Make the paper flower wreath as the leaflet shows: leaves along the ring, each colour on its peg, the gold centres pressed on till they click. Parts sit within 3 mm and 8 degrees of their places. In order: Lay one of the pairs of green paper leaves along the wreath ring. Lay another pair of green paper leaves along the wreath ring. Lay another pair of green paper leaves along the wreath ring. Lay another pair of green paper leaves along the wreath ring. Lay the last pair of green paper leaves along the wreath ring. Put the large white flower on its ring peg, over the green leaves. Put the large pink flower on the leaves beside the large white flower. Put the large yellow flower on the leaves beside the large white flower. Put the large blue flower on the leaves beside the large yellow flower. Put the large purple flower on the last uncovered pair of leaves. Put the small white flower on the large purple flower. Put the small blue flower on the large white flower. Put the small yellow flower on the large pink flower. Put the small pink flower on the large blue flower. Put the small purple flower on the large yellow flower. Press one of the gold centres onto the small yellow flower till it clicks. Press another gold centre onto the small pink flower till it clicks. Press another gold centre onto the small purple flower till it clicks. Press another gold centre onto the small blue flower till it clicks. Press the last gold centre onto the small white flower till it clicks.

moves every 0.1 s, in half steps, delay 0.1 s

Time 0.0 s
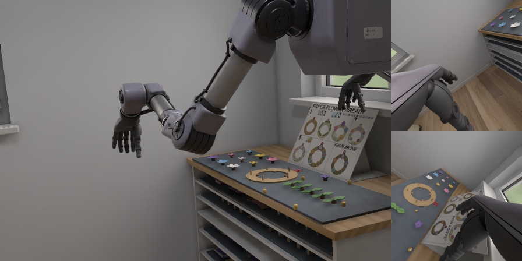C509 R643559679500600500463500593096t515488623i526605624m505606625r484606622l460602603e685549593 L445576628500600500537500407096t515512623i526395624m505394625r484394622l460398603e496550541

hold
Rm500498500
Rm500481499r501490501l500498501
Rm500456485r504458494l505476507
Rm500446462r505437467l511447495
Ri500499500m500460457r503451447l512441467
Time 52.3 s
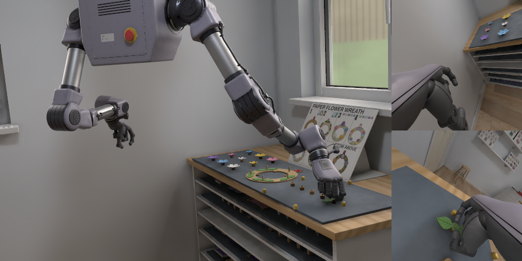C509 R605626616499600500520500402006t515530608i522559609m505543573r489540565l473538559e540540598 L419592741500600500470500405032t515486611i524421612m505456574r489460566l473462559e386544641

Rt501504498i500495498m500500497l500500497
Rt501505498m500500497r500500497
Rt501506498i500494498m500500497r500500497l500500498
Rm500500497l500500498
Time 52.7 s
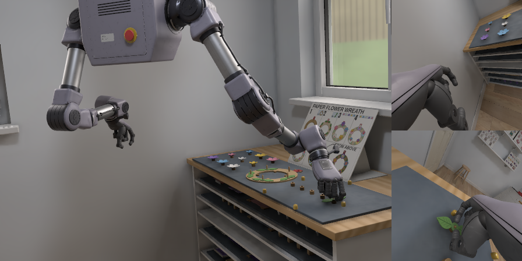C509 R605626616499600500520500402006t515530608i522559609m505543569r489541561l473538556e540540598 L419592741500600500470500405032t515486611i524421612m505456574r489460566l473462559e386544641

Rm500500497r500501497l500500498
Rm500500497l500501498
R500496500
R500488500m500500497r500501498l500501498
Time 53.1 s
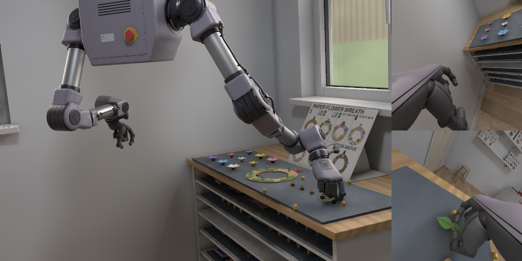C509 R605625616499600500520500402006t515530608i522559610m505543565r488542558l473539553e540540598 L419592741500600500470500405032t515486611i524421612m505456574r489460566l473462559e386544641

R500480500
R501474502499498498500
R498464517500492500500m500502499r500501499l500501499
R495458535500484500500
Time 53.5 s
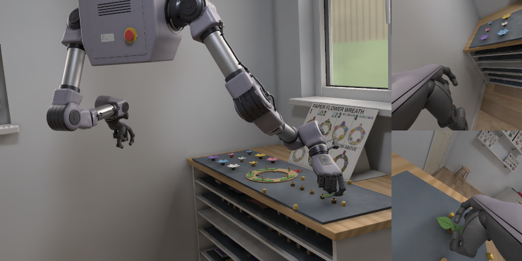C509 R605619617500600500522500403006t515530608i522559610m505544563r488543556l472539551e541538594 L419592741500600500470500405032t515486611i524421612m505456574r489460566l473462559e386544641

R492472555500474500500
R491492572500468500500
R489502580500466500500
R489500585500464500500
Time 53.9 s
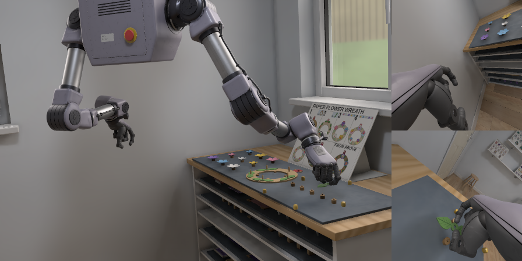C509 R603616632500600500543500410007t515530608i522559610m505545563r488543556l472540551e536543599 L419592741500600500470500405032t515486611i524421612m505456574r489460566l473462559e386544641

R489500585500462500500
R489502585502462499500
R488502583502462499500
R488500583500462500500
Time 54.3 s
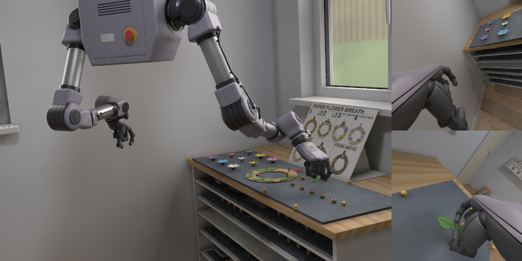C509 R600616650500600500567500425007t515530608i522559610m505545563r488543556l472540551e530548609 L419592741500600500470500405032t515486611i524421612m505456574r489460566l473462559e386544641

R490500587500462500500
R489500585502462499500
R490500582502462499500
R490500582502462499500
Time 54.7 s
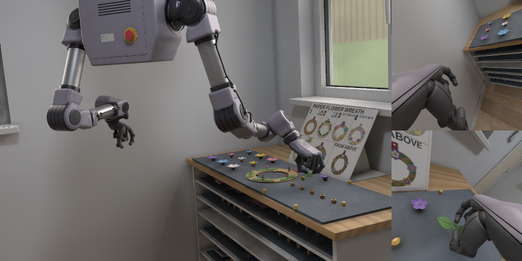C509 R598616668500600499585500448007t515530608i522559610m505545563r488543556l472540551e524550620 L419592741500600500470500405032t515486611i524421612m505456574r489460566l473462559e386544641

R489500585502462499500
R488500583500462500500
R489500585500462500500
R489500585503462501500
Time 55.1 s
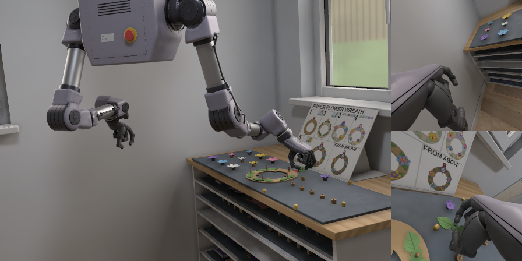C509 R595616687500600499597500474007t515530608i522559610m505545563r488543556l472540551e521551630 L419592741500600500470500405032t515486611i524421612m505456574r489460566l473462559e386544641

R490500582503464501500
R488500583500462500500
R489500585500462500500
R490500582502464499500t500506499
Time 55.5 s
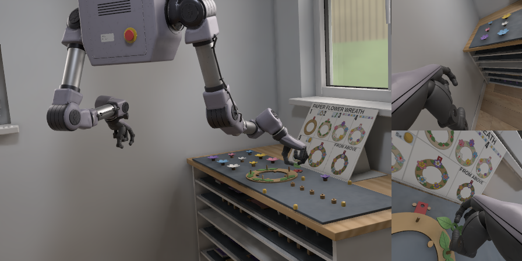C509 R593616705500600499600500502007t515530608i522559610m505545563r488543556l472540551e520550641 L419592741500600500470500405032t515486611i524421612m505456574r489460566l473462559e386544641

R491504572502468499500
R492510562503472501500
R494514542503480501500
R496512525500488500500
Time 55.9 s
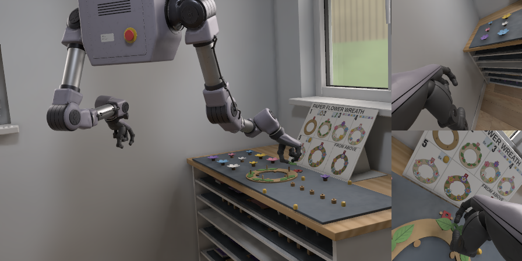C509 R591618718500600500597500523007t514530609i522558610m505545563r488543556l472540551e521548649 L419592741500600500470500405032t515486611i524421612m505456574r489460566l473462559e386544641

R497514511
R499516503
hold
R502504499
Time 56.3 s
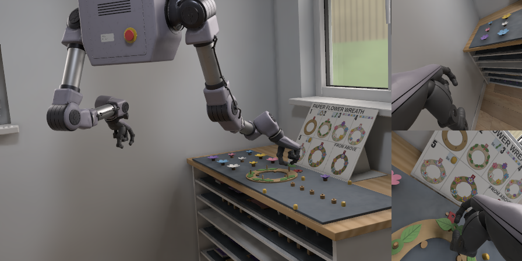C509 R591621720500600499597500525007t514530609i522558610m505545563r488543556l472540551e521547651 L419592741500600500470500405032t515486611i524421612m505456574r489460566l473462559e386544641

hold
R500500500
hold
R500502500500508500500
R498504501502516499500
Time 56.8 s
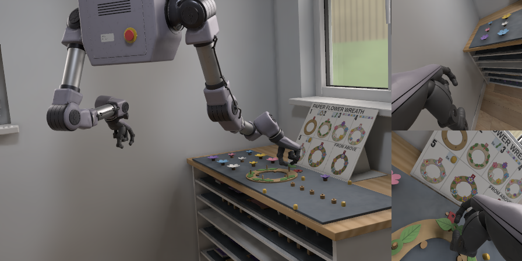C509 R591621720500600500597500524007t514530609i522558610m505545563r488543556l472540551e521547652 L419592741500600500470500405032t515486611i524421612m505456574r489460566l473462559e386544641

R498506501502512499500
R497510499
R500514500t502506497
R500520500
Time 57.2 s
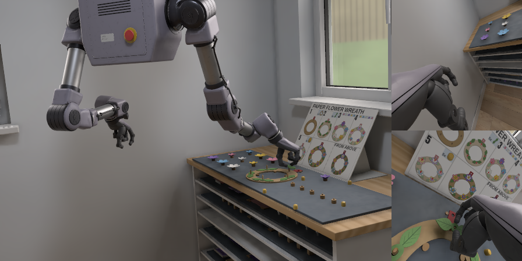C509 R591622720500600500598499518007t514530609i522558610m505545563r488543556l472540551e521546653 L419592741500600500470500405032t515486611i524421612m505456574r489460566l473462559e386544641

R500520500
R500516500t502504498i500496498
R500510500t500502499i500499499
Rt499500500i500501500
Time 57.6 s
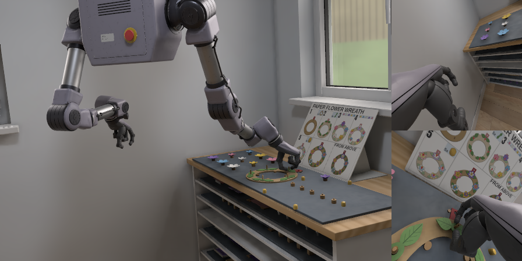C509 R591626720500600500598499518007t515530609i522559610m505545563r488543556l472540551e522546655 L419592741500600500470500405032t515486611i524421612m505456574r489460566l473462559e386544641

Rt500499500
Rt500498500i500501500
Rt501497500i501505500m500499504r500499503l500499503
Rt501495500i501507500m500499506r500498506l500499504
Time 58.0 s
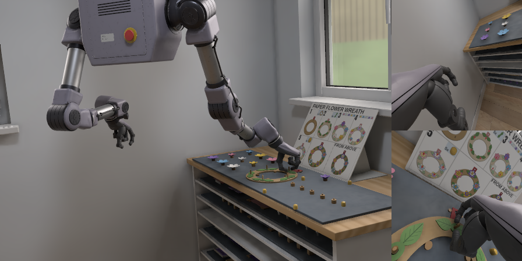C509 R591626720501600500598499518009t514529609i522560610m505545563r488543556l472540551e522546655 L419592741500600500470500405032t515486611i524421612m505456574r489460566l473462559e386544641

Rt501497500m500500506r500497507l500499504
Rt500499500m500500506r500498506l500499505
Rm500499505
Rm500499504r500500502l500499503
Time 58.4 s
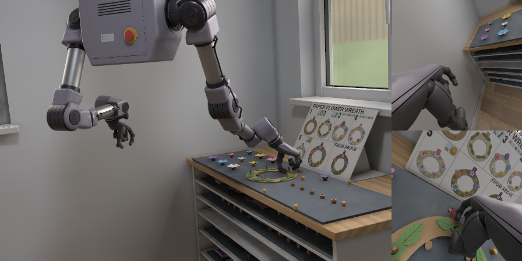C509 R591626720500600500598499518015t515526609i523566610m505544571r489540564l473538557e522546655 L419592741500600500470500405032t515486611i524421612m505456574r489460566l473462559e386544641

hold
Rr500500501
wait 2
R500472500
R497440499t500499500i500502500
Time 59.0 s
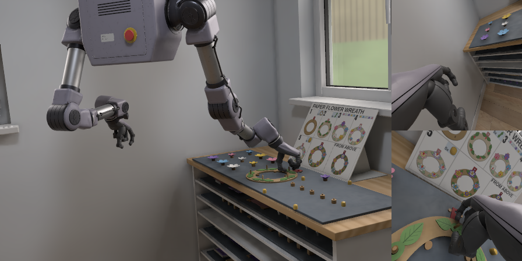C509 R591626720500600500598500518014t515526609i523566610m505543574r489540566l473537559e522546654 L419592741500600500470500405032t515486611i524421612m505456574r489460566l473462559e386544641

R487420489498494501500t500495500i500505500
R473420474498486501500i501506500
R459440457500478500500t500496500
R450466446500472500500
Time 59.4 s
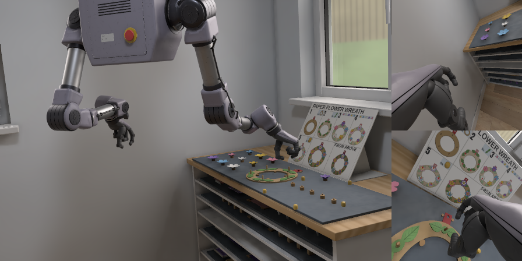C509 R587610716500600501597499524021t515522609i523572610m505543574r489540566l473537559e515551641 L419592741500600500470500405032t515486611i524421612m505456574r489460566l473462559e386544641

R443478441498470501500
R442476439498468501500
R439474438501466502500
R440476435501466502500
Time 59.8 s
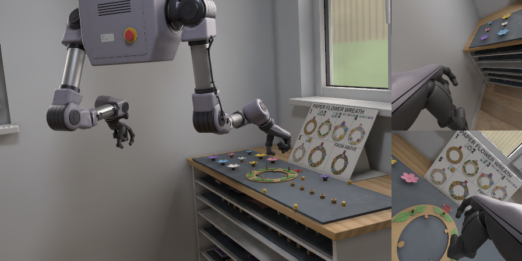C509 R575604703500600500589500546023t515521609i523573610m505543574r489540566l473537559e505553623 L419592741500600500469500405032t515486611i524421612m505456574r489460566l473462559e386544641

R438476436500466500500
R438476436500466500500
R439478438498468501500
R441476437498468501500
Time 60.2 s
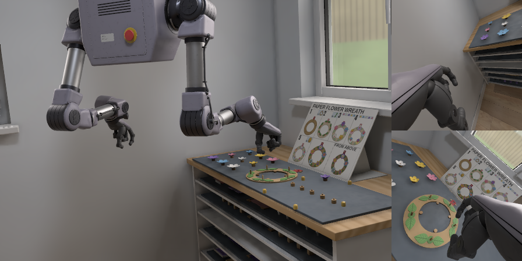C509 R561598690501600500575499566023t515521609i523573610m505543574r489540566l473537559e495550605 L419592741500600500469500405032t515486611i524421612m505456574r489460566l473462559e386544641

R445478444499470503500
R454484452501474502500
R469488467501480502500
R482494480501488502500
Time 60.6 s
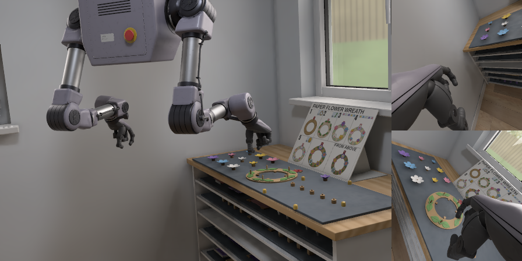C509 R550594678501600500560499580023t515521609i523573610m505543574r489540566l473537559e490545591 L419592741500600500469500405032t515486611i524421612m505456574r489460566l473462559e386544641

R493498492
hold
R500500500
hold
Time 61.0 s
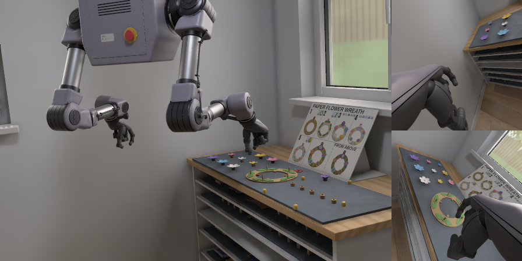C509 R549593677500600501557500582023t515521609i523573610m505543574r489540566l473537559e490544590 L419592741500600500470500405032t515486611i524421612m505456574r489460566l473462559e386544641

hold
B500501497
B500502490
B500504483
B501505476
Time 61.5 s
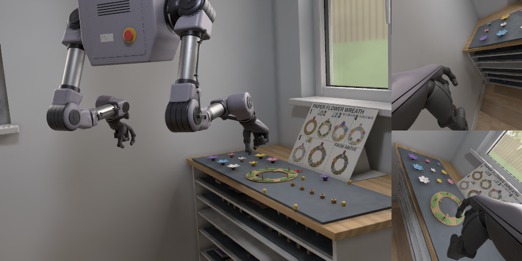C509 R549593675500600501559500581023t515521609i523573610m505543574r489540566l473537559e488544589 L421592742500600500467500406032t515486611i524421612m505456574r489460566l473462559e386544643

B501507469
B501508462
B501510456
B502511450
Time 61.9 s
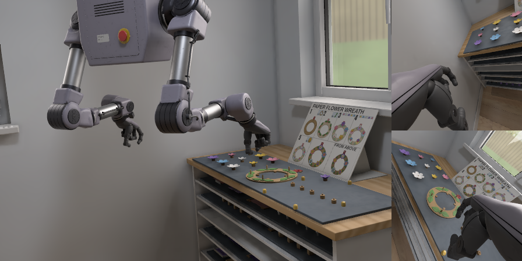C509 R550593665500600501568500574023t515521609i523573610m505543574r489540566l473537559e479544587 L430592747500600500457500410032t515486611i524421612m505456574r489460566l473462559e384544652

B502512445
B502514439
B502515434
B503516429
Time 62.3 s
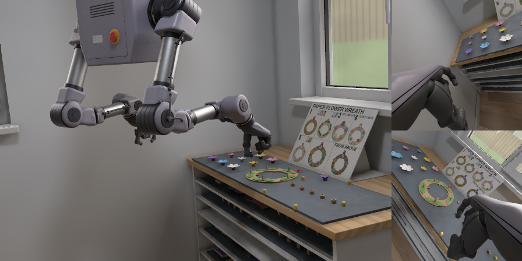C509 R548593651500600501580500560023t515521609i523573610m505543574r489540566l473537559e465544586 L444592752500600500441500419032t515486611i524421612m505456574r489460566l473462559e382544667

B503516426
B503517423
B503518419
B503518418
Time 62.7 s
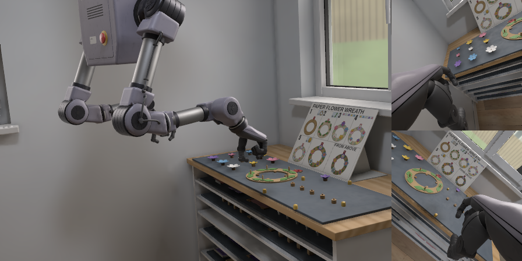C509 R542593633500600501591500540023t515521609i523573610m505543574r489540566l473537559e446544589 L464592755500600500424500435032t515486611i524421612m505456574r489460566l473462559e385544687

B503518417
B503518416
B503519414
B503519416
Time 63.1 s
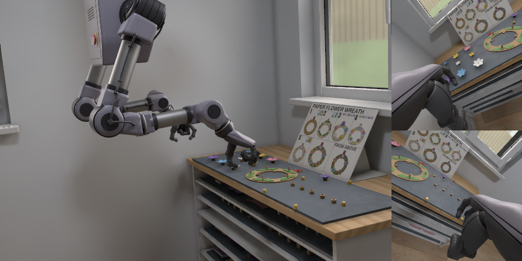C509 R530593615500600501599500516023t515521609i523573610m505543574r489540566l473537559e427544597 L486592753500600500410500456032t515486611i524421612m505456574r489460566l473462559e392544707

R500500500498500501500 B503519417
B503518418
B503517420
B503517422
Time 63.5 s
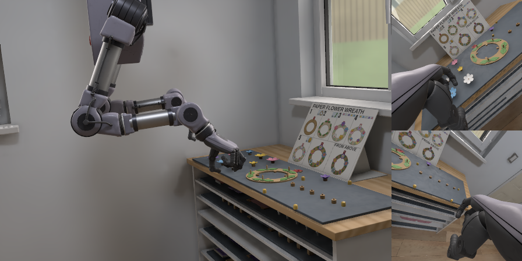C509 R515593601500600501600500491023t515521609i523573610m505543574r489540566l473537559e411544609 L507592746500600500402500479032t515486611i524421612m505456574r489460566l473462559e404544724

B503517426
B503516430
B503515433
B502514438
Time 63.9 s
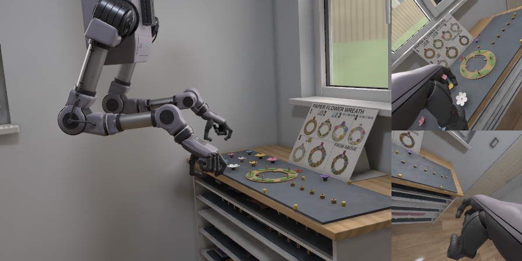C509 R500593593500600501595500470023t515521609i523573610m505543574r489540566l473537559e400544623 L523592736500600500400500501032t515486611i524421612m505456574r489460566l473462559e418544737

B502512444
B502511448
B501510455
B501509461
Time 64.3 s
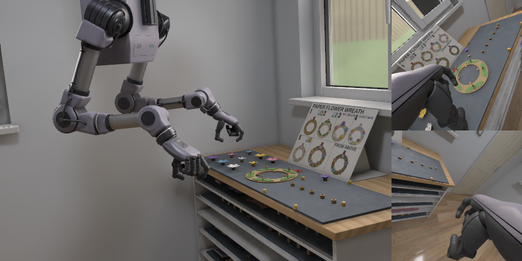C509 R488593588500600501590500456023t515521609i523573610m505543574r489540566l473537559e393544634 L533592726500600500401500516032t515486611i524421612m505456574r489460566l473462559e429544744

B501507467
B501506474
B500504482
B500503489
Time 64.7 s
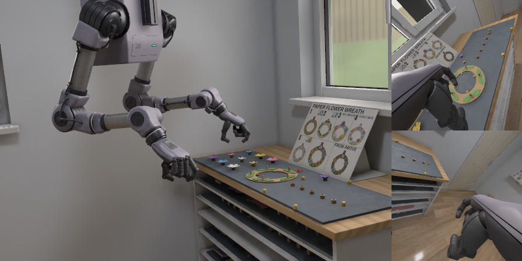C509 R481593587500600500586500448023t515521609i523573610m505543574r489540566l473537559e391544640 L537592721500600500403500524032t515486611i524421612m505456574r489460566l473462559e435544747

hold
hold
hold
hold
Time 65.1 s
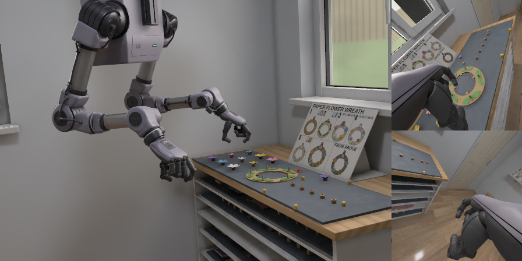C509 R481593587500600500585500448023t515521609i523573610m505543574r489540566l473537559e391544641 L537592720500600500403500525032t515486611i524421612m505456574r489460566l473462559e436544747

hold
L498514517500504500500
L496528537500510500500
L493544557500516500500
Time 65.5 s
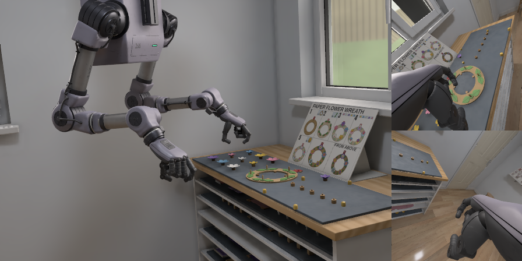C509 R481593587500600500585500448023t515521609i523573610m505543574r489540566l473537559e391544641 L537595724500600500404500528032t515486611i524421612m505456574r489460566l473462559e437542755

L493554568500518500500
L491560577500520500500
L490564579500522500500
L491568577500520500500
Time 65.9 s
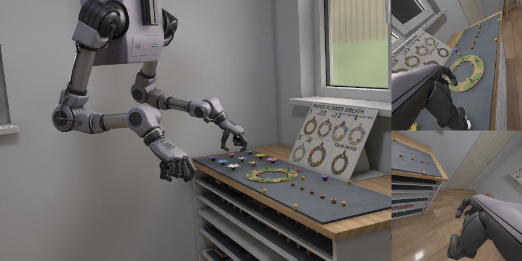C509 R481593587500600501585500448023t515521609i523573610m505543574r489540566l473537559e391544641 L535608740500600500409500542032t515486611i524421612m505456574r489460566l473462559e442533778

L494564566500516500500
L495546544500512500500
L498524524
L499512510500502500500
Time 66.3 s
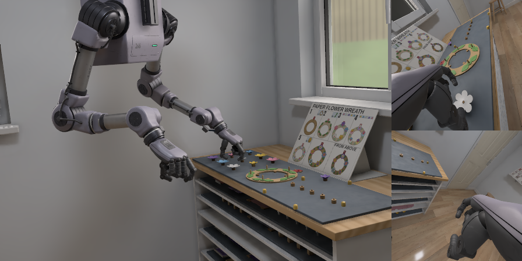C509 R481593587500600500585500448023t515521609i523573610m505543574r489540566l473537559e391544641 L534618750500600500414500550032t515486611i524421612m505456574r489460566l473462559e447530785

L499504503
hold
hold
L500512500
L502522499499502498500
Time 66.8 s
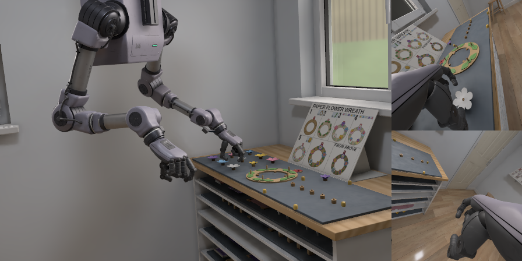C509 R481593587500600500585500448023t515521609i523573610m505543574r489540566l473537559e391544641 L534619750500600500414500551032t515486611i524421612m505456574r489460566l473462559e447530784

L501526497
L500524500500500500500
L500518500
L500510500
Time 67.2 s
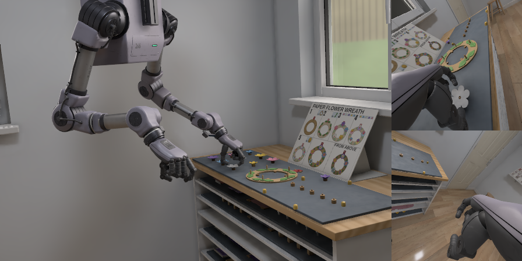C509 R481593587500600500585500448023t515521609i523573610m505543574r489540566l473537559e391544641 L534624750500600500414500551032t515486611i524421612m505456574r489460566l473462559e448533781

hold
hold
Lt500498498i500502498
Lt500495498i499505498
hold
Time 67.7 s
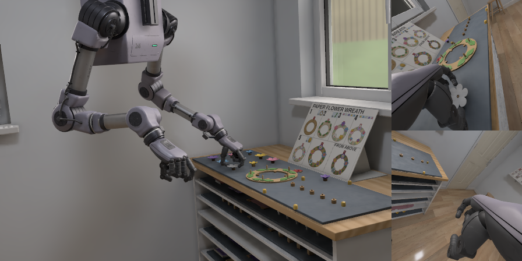C509 R481593587500600500585500448023t515521609i523573610m505543574r489540566l473537559e391544641 L534625750500600500414500551031t515485610i524422611m505456574r489460566l473462559e448533781

Lt500496499i500504499
Lt500497500i500504500
Lt500497499i500502499m500500499r500500499l500500499
Lt501497499i500502499m500500497r500500497l500500498
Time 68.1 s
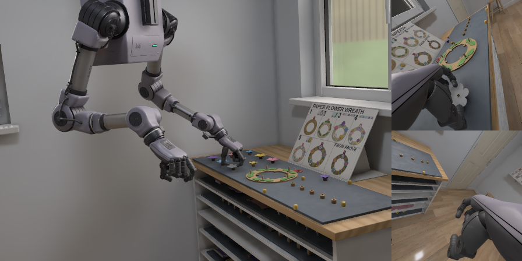C509 R481593587500600500585500448023t515521609i523573610m505543574r489540566l473537559e391544641 L534625750500600500414500551024t515481609i523427610m505456574r489460566l473462559e448533781

Li500502499l500500497
Lm500500497r500500497
Lt500497500m500500497r500499498l500499498
Lm500500497r500499498
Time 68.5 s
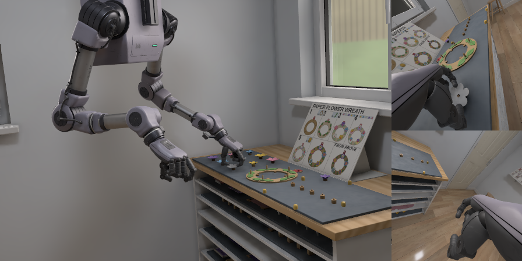C509 R481593587500600500585500448023t515521609i523573610m505543574r489540566l473537559e391544641 L534625750500600500414500551024t515480608i523427609m505456571r489460562l473462556e448533781

L500500500
L500494500
L500488500
L500482500
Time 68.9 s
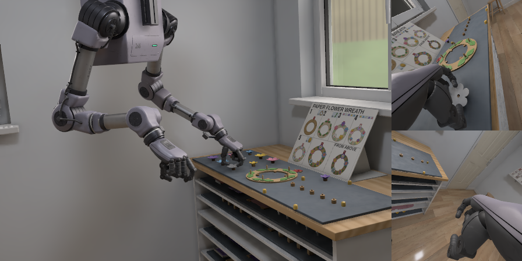C509 R481593587500600500585500448023t515521609i523573610m505543574r489540566l473537559e391544641 L534624750500600500414500551024t515480608i523427610m505456568r488459561l473461556e448533782

L501474497
L509466483500502500500
L519464464
L531476441500504500500
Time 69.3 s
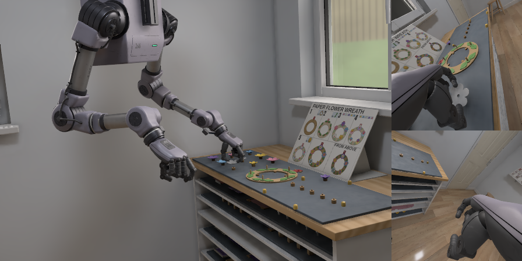C509 R481593587500600500585500448023t515521609i523573610m505543574r489540566l473537559e391544641 L536618748500600500414500552023t515480608i523427610m505456568r488459561l473461556e448532783

L534492427500506500500
L540498417500506500500
L541500414500506500500
L539504420500506500500
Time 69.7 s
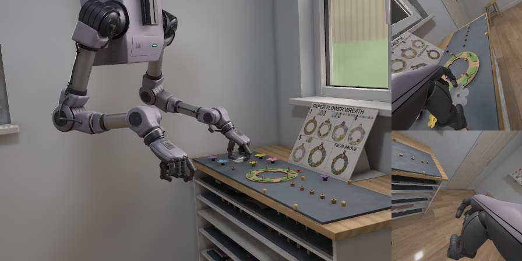C509 R481593587500600500585500448023t515521609i523573610m505543574r489540566l473537559e391544641 L543616732500600500416500555023t515480608i523427610m505456568r488459561l473461556e451543766

L532506435500506500500
L521506456
L513506474500502500500
L506510490
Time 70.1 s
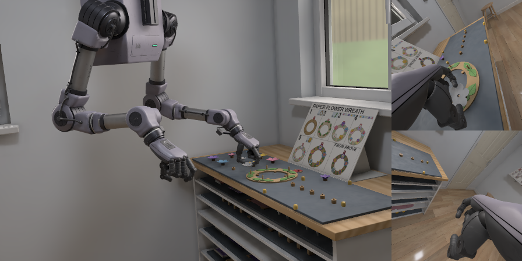C509 R481593587500600500585500448023t515521609i523573610m505543574r489540566l473537559e391544641 L549617720500600500418500558023t515480608i523427610m505456568r488459561l473461556e455548754

L501514497
L500510500
L500504500
hold
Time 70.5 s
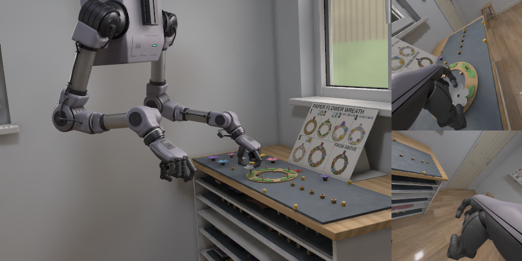C509 R481593587500600500585500448023t515521609i523573610m505543574r489540566l473537559e391544641 L550619719500600500419500558023t515480608i523427610m505456568r488459561l473461556e456549753

hold
L500502500
L501506502500498500500
L501508502
L498510501
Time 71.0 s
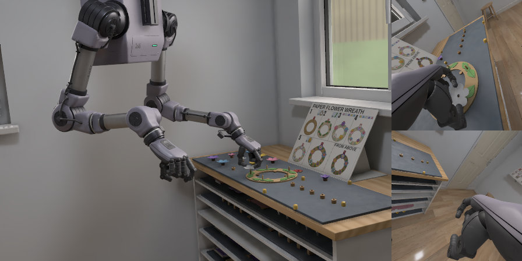C509 R481593587500600500585500448023t515521609i523573610m505543574r489540566l473537559e391544641 L550620719500600500418500557023t515480608i523427610m505456568r488459561l473461556e456549753

L500514500
L500518500
L500518500
L500516500l500500499
